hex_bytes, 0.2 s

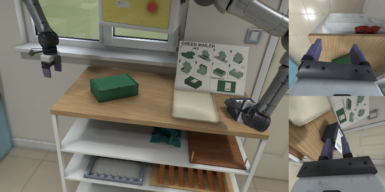R 473 541 923, 7 26 96, 25 -94 24, 26. L -454 522 1166, 0 100 0, 28 0 96, 80. Base. Camera 659, 3 48 88, 100 -6 0

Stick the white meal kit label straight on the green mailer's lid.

6237FD6C66BF90E6BCB9280080080080080080025B800800800
